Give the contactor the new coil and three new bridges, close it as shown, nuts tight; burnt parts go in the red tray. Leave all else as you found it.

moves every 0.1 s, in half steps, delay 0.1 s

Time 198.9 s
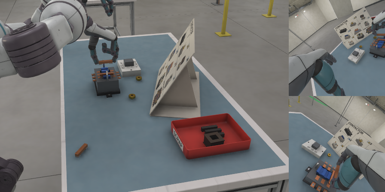C528 R457632575500600500597500525034t521520653i522593655m509556579e426573450 L435607668500600501401500515119t521514652i530370654m506370654e344640693

R494548518
R500548506
R500536500
hold
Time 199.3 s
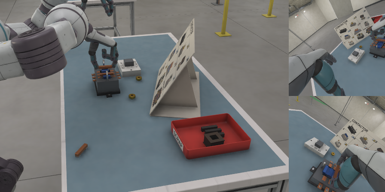C528 R456641578500600500597500523034t523520653i522593655m509556579e428577456 L435607668500600501401500515119t521514652i530370654m506370654e344640693

Rt500515498
R500498500
hold
hold
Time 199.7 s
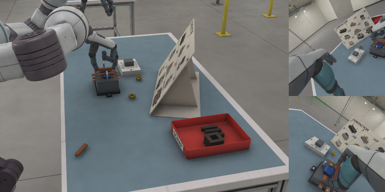C528 R456642578500600500597500523034t523520653i522593655m509556579e429578456 L435607668500600501401500515119t521514652i530370654m506370654e344640693

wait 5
R503502500500498506500e499496498
R507504502499498511500
R508506501499498514500
R507508502496498514500
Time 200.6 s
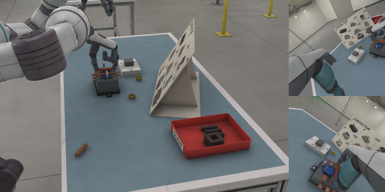C528 R456642578496600500597504524034t523520653i522593655m509556579e429578456 L435607668500600501401500515119t521514652i530370654m506370654e344640693

R504508499498500510500
R501508502
R497506500
R493504498
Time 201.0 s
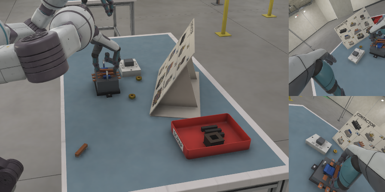C528 R457644578489599498596511524034t523520653i522593655m509556579e429580456 L435607668500600501401500515119t521514652i530370654m506370654e344640693

R493502498500500494500t499515498i502485498
R494502500501500492500
R497502500503500487500
R497504500503500487500
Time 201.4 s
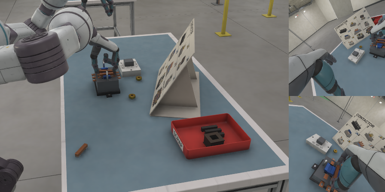C528 R456645578493600499597508524034t522520653i522593655m509556579e429580456 L435607668500600501401500515119t521514652i530370654m506370654e344640693

R499502498502500490500
R500502500502500493500
hold
hold
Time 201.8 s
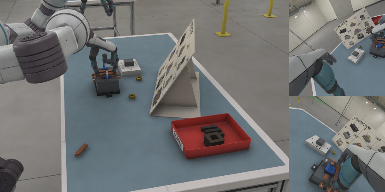C528 R456645578500600501597500524034t521520653i522593655m509556579e429580455 L435607668500600500401500515119t521514652i530370654m506370654e344640693

hold
R500502500t501507499i501492499
Rt500501500i500499500
Rt500499500i500501500
R500498500
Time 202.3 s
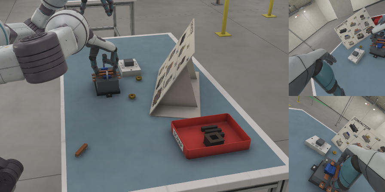C528 R456645578500600501597500524035t521519653i521594655m509556579e429580455 L435607668500600501401500515119t521514652i530370654m506370654e344640693

R500480500t500499500i500501500e496484498
R502458499i500501500e492470496
R500436494500498500500t500495500i500505500m500500501
R497434484500496500500i500506500m500499506
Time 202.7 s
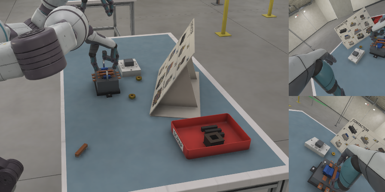C528 R456640578500600501597500524037t521518653i521595655m509556579e428577455 L435607668500600501401500515119t521514652i530370654m506370654e344640693

R497448466500492500500t500497500m500500507
R495470444500488500500m500500507
R493486420500482500500t500501500m500500507e475500408
R490496401498478501500m500499506
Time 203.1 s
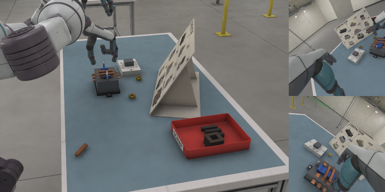C528 R455631570500600501595499531043t521514653i521601655m509555586e426574447 L435607668500600500401500515119t521514652i530370654m506370654e344640693

R490500388498474501500m500499505
R489502384501472502500e449530365
R489502381501472502500m500500502
R488506380498474501500
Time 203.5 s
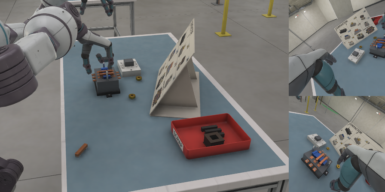C528 R453631548501600501588499548042t521515653i521601655m509554592e418577422 L435607668500600500401500515119t521514652i530370654m506370654e344640693

R489514381498474501500e430540382
R490518383498472501500e421538384
R490522383500472503500e416544390
R488524382500474503500e412546399
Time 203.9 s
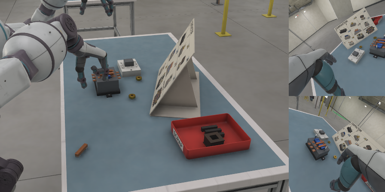C528 R451633524501600500577499564042t521515653i521601655m509554593e403585397 L435607668500600500401500515119t521514652i530370654m506370654e344640693

R489526384498474501500e411544410
R489526384498474501500e410540421
R492524384498472501500e409542425
R490526383500474503500e410540437
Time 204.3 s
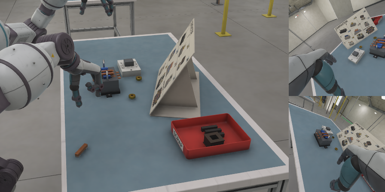C528 R449638500501600500564499577042t521515653i521601655m509554593e385594379 L435607668500600500401500515119t521514652i530370654m506370654e344640693

R490526383500474503500e411536444
R492522384498474501500e416530453
R491526390498474501500e427530462
R493522401498476501500e435522469
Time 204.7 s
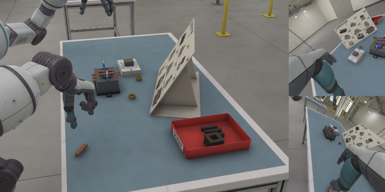C528 R446643477501600500548499587042t521515653i521601655m509554593e367601366 L435607668500600500401500515119t521514652i530370654m506370654e344640693

R494520424500482503500
R498520447498488501500
R498526473
R501528489498498501500
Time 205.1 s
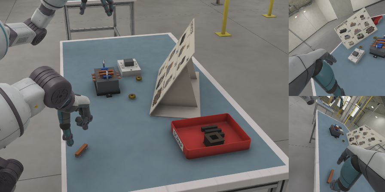C528 R445647463501600501538499593042t521515653i521601655m509554593e356605361 L435607668500600500401500515119t521514652i530370654m506370654e344640693

R500522497
hold
hold
hold
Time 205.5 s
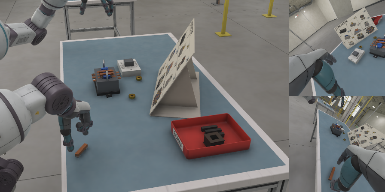C528 R445651462500600500538500593042t521515653i521601655m509554593e355607361 L435607668500600501401500515119t521514652i530370654m506370654e344640693

hold
R502518506
R503536510500502500500
R502548509
R501548504e500510500
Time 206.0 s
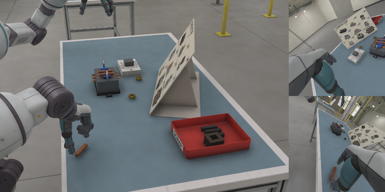C528 R445655463500600500538500592042t521515653i521601655m509554593e356608361 L435607668500600501401500515119t521514652i530370654m506370654e344640693

R500538503
R500526500
R500512500
hold
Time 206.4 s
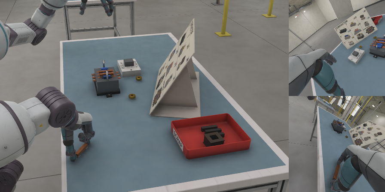C528 R446662464500600500538500592042t521515653i521601655m509554593e356610361 L435607668500600501401500515119t521514652i530370654m506370654e344640693

hold
R500502500t501502500i500498500
R500500500t500505500i500495500
hold
Rt500505500i500495500
Rt500504500i500495500
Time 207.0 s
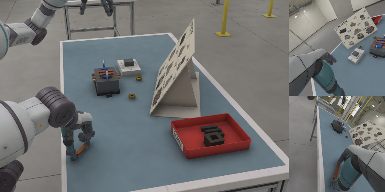C528 R446662464500600500538500592037t521518653i521598655m509554593e356610361 L435607668500600501401500515119t521514652i530370654m506370654e344640693

Rt500504500i500495500
Rt501501500i501497500
Rt501506499i501492499m500500497
Rt501512498i502487498m500499496
Rt501514498i502486498
